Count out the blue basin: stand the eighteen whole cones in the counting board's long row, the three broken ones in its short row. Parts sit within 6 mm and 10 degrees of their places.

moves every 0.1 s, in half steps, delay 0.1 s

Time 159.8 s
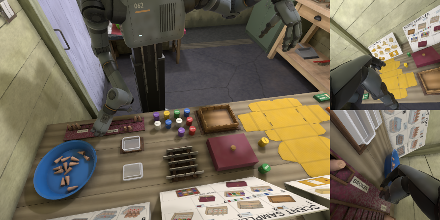C551 R417673347442581507489501401001t516533624i524557626m506544570r487540563e413616447 L613582400500600500449500586096t517513622i529394623m506393625r482393621e594583494

R528494511500498434500e477472535
R530498510504496432500e471470526
R532500511505494430500e461468517
R534502511508492431500
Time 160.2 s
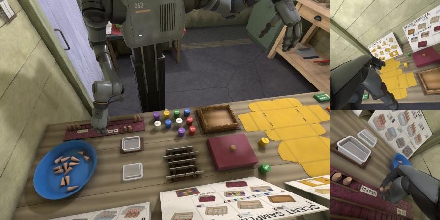C551 R425672350489599508493507400001t516533624i524557626m506544570r487540562e409610455 L613582400500600500449500586096t517513622i529394623m506393625r482393621e594583493

R534504511510490430500
R532506511510490432500
R532508511512490436500
R529510508512490442500
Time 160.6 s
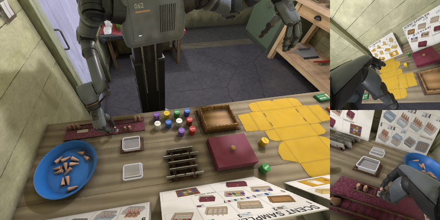C551 R434673352538591515505514401001t516533624i524557626m506544570r487540562e395603454 L613582400500600500449500586096t517513622i529394623m506393625r482393621e594583493

R526510505512490446500
R519510504510492460500
R511510502507494474500t500505499m500500499r500501499
hold
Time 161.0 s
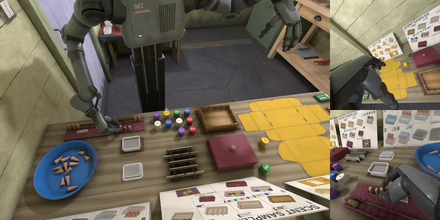C551 R440674354565572524517518403001t516533624i524557626m506544570r487540562e383598444 L613582400500600500449500586096t517513622i529394623m506393625r482393621e594583493

hold
R501502502
hold
hold
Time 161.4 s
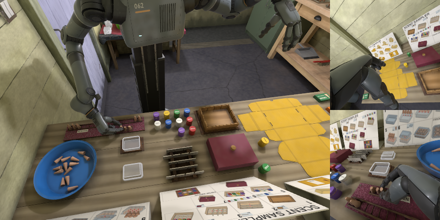C551 R441675354567570525518518403001t515533624i524557626m506544570r487541562e383598442 L613582400500600500449500586096t517513622i529394623m506393625r482393621e594583493

hold
R498504501504500500500
R498510501506500500500
R500514500504500500500
R499512498
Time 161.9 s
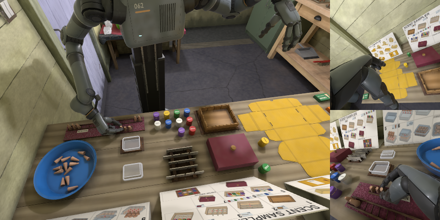C551 R441676354567569527518520404001t515533624i524557626m506544569r487541562e383599442 L613582400500600500449500586096t517513622i529394623m506393625r482393621e594583493

R499508498
hold
hold
Rt502503499i500496498
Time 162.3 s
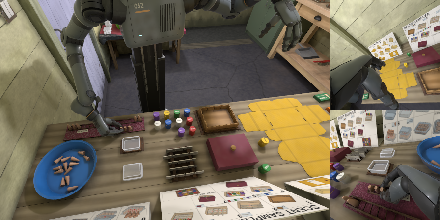C551 R440677354567569528518521404001t515533624i524557626m506544569r487541562e383599441 L613582400500600500449500586096t517513622i529394623m506393625r482393621e594583493

Rt501501500i500499500
Rt500499500i500501500
Ri500502500
Rt499498500i500502500
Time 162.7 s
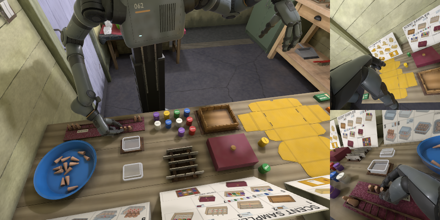C551 R440678354567569528518521404002t515532624i524558626m506544569r487541562e383599441 L613582400500600500449500586096t517513622i529394623m506393625r482393621e594583493

Rt500498500i500503500
Rt500495500i501507500m500500501r500500501
R500500500t501497500i501508500m500500503r500499503
Rt501499500m500500504r500499504
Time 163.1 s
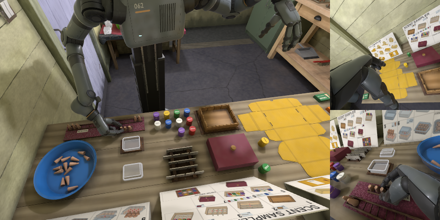C551 R441678354567569528518521404006t515529624i525560625m506544570r487541562e383599441 L613582400500600500449500586096t517513622i529394623m506393625r482393621e594583493

Ri500501500m500500504
Rr500500502
Rt501501500i500498500
Rr500500501
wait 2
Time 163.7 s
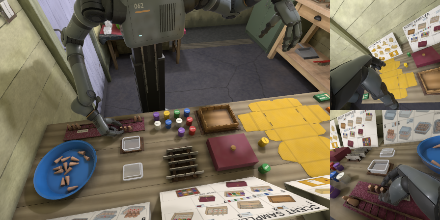C551 R441678354567569528518521404009t517529624i525565625m506544574r487540566e383599441 L613582400500600500449500586096t517513622i529394623m506393625r482393621e594583493

R500484500
R500468500
R498462501
R497460499500494500500
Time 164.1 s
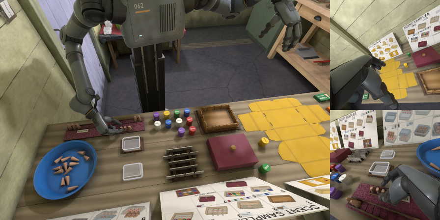C551 R440673354567569528518521404009t517529624i525564625m506544574r487540567e382598442 L613582400500600500449500586096t517513622i529394623m506393625r482393621e594583493

R486456486497476508500
R474456471492456514500
R464466460489442517500
R458480456486434518500
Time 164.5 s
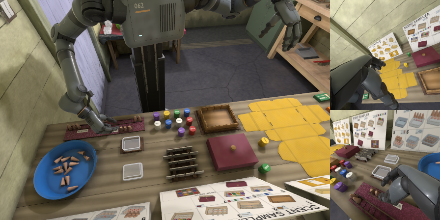C551 R436664350554575539538519410009t517529624i525564625m506544574r487540567e377593435 L613582400500600500449500586096t517513622i529394623m506393625r482393621e594583493

R458488458480430516500
R459492460478430515500
R460496462477430513500
R460496462476430509500
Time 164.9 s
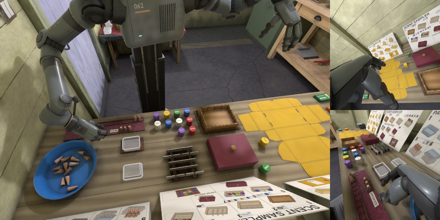C551 R426662341521586547577515438009t517529624i525564625m506544574r487540567e372591415 L613582400500600500449500586096t517513622i529394623m506393625r482393621e594583493

R460496462474430505500
R459498464475430501500
R456498468476430498500
R456498468474432495500
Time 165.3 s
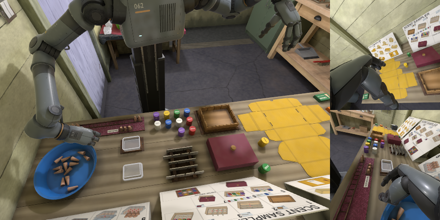C551 R416662333496594534598511483009t517529624i525564625m506544574r487540567e373590401 L613582400500600500449500586096t517513622i529394623m506393625r482393621e594583493

R456498468473430491500
R454498468477430490500
R451502467478430487500
R451506467480430482500
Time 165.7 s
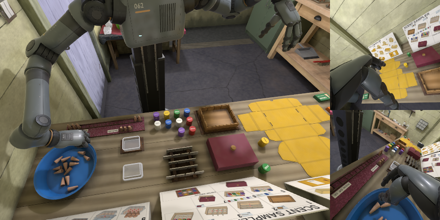C551 R405661325490599511594506534009t517529624i525564625m506544574r487540567e375589392 L613582400500600500449500586096t517513622i529394623m506393625r482393621e594583493

R451514467484432480500
R450520465484432480500
R456532468488438481500
R465540475492450484500
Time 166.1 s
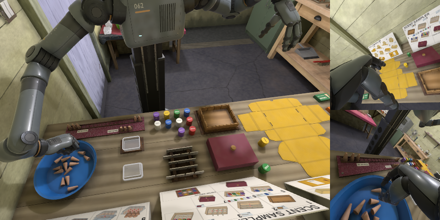C551 R395665317503600497566501576009t517529624i525564625m506544574r487540567e380590382 L613582400501600500449500586096t517513622i529394623m506393625r482393621e594583493

R480540486495472491500
R492532495497490499500
hold
R500504500
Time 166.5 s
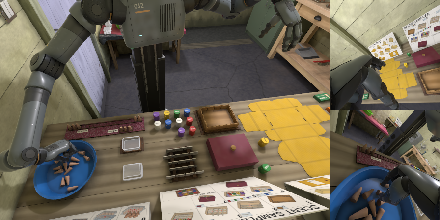C551 R391672315509599496550499586009t517529624i525564625m506544574r487540567e387593374 L613582400500600500449500586096t517513622i529394623m506393625r482393621e594583493

R500502500500500500500
hold
hold
hold
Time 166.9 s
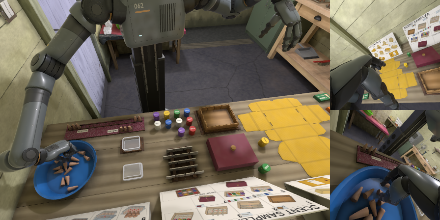C551 R391673315509599496550499586009t517529624i525564625m506544574r487540567e387593374 L613582400500600500449500586096t517513622i529394623m506393625r482393621e594583493

hold
hold
R500512500
R502524499500498500500
R502524499
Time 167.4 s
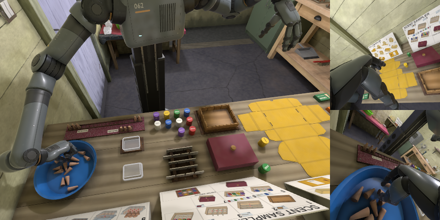C551 R391674315509599496550499586009t517529624i525564625m506544574r487540567e388593374 L613582400500600500449500586096t517513622i529394623m506393625r482393621e594583493

R500516500
R500508500
hold
hold
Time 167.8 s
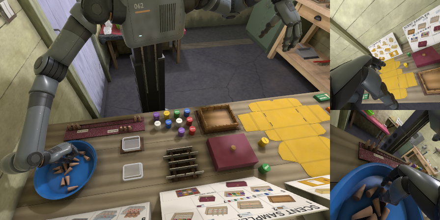C551 R391677315509599496550499587009t517529624i525564625m506544574r487540567e390595372 L613582400500600500449500586096t517513622i529394623m506393625r482393621e594583493

hold
Rt500504500i500496500
R500502500t500507500i499494500
Ri499493500
Rt500503499i500497499
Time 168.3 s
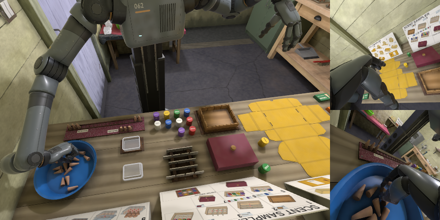C551 R391677315509599496550499587004t516532624i525562626m506544574r487540567e390595372 L613582400500600500449500586096t517513622i529394623m506393625r482393621e594583493

Rt501505498i500495498m500500499r500500499
Rm500500497r500500497
hold
Rt501504499m500500497r500500497
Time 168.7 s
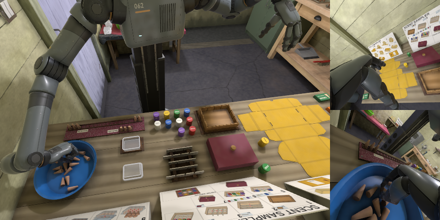C551 R391677315509599496550499587004t516533624i525561625m506544573r487540565e390595372 L613582400500600500449500586096t517513622i529394623m506393625r482393621e594583493

hold
hold
R500496500
R500490500
R500476500
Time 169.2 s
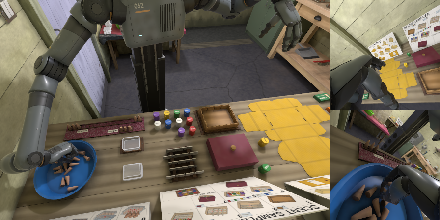C551 R391677315509599496550499587004t516533624i525561625m506544570r487540563e390595372 L613582400500600500449500586096t517513622i529394623m506393625r482393621e594583493

R501462502500504500500
R505448509500520500500
R512442519500540500500
R519452527500560500500
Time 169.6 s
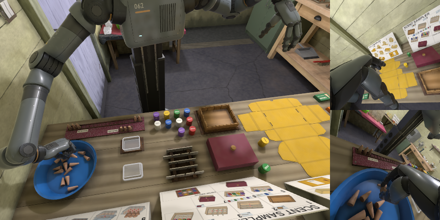C551 R392668316509599495559499581004t516533624i525561625m506544570r487540563e385592377 L613582400500600500449500586096t517513622i529394623m506393625r482393621e594583493

R523472532502572499500
R524486534501578497500
R525494533499578498500
R525498533500578500500
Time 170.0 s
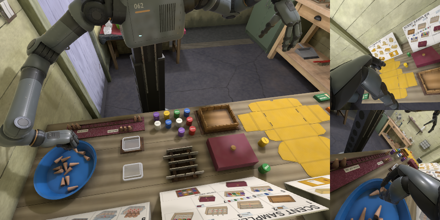C551 R397662322504599491592500540004t516533624i525561625m506544570r487540563e375590395 L613582400500600500449500586096t517513622i529394623m506393625r482393621e594583493

R527500532502580499500
R525500533499580498500e490492602
R523502532500578500500e497490599
R523502532500578500500
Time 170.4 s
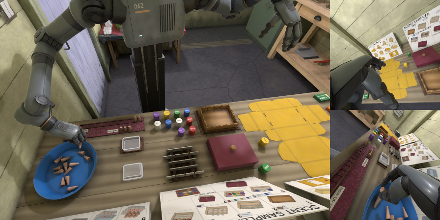C551 R402662329499599490598500481004t516533624i525561625m506544570r487540563e371589417 L613582400500600500449500586096t517513622i529394623m506393625r482393621e594583493

R525502533500578500500
R527502532500578500500e536522595
R527502531498580501500e568554600
R525504531498578501500e603576598
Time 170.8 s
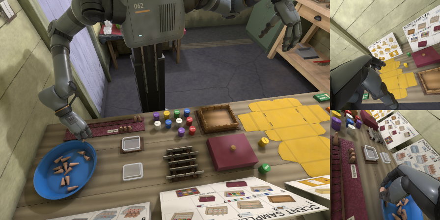C551 R408663337493599492571499430004t516533624i525561625m506544570r487540563e375590437 L613582400501600500449500586096t517513622i529394623m506393625r482393621e594583493

R525508531500578500500e636586587
R527518531500580500500e661580569
R527530531501578502500e648556551
R523546526501566502500e609532529
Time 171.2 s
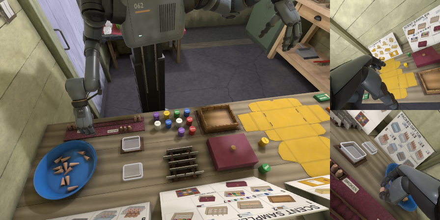C551 R413665344491599496520498402004t516533624i525561625m506544570r487540563e402606456 L613582400501600500449500586096t517513622i529394623m506393625r482393621e594583493

R517558521500550500500e573518513
R511554513502528499500e530510501
R506538504e493502494
R500520500501502502500e485500495
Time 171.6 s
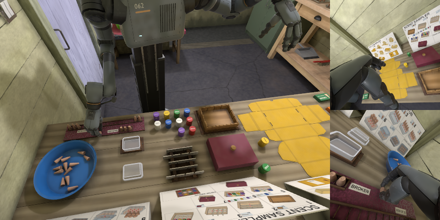C551 R416676348490599500489499401004t516533624i525561625m506544570r487540563e419611460 L613582400500600500449500586096t517513622i529394623m506393625r482393621e594583493

hold
R500502500500500500500
hold
Rt502503500m500500499
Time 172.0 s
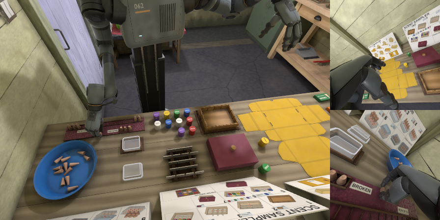C551 R416677348489599500489499401004t516533624i525561625m506544570r487540563e417611459 L613582400500600500449500586096t517513622i529394623m506393625r482393621e594583493

Rt501501500i500499500m500500499
Rt500499500i500501500m500500501
Rt500499500i500502500m500500501
Rt500498500i500502500
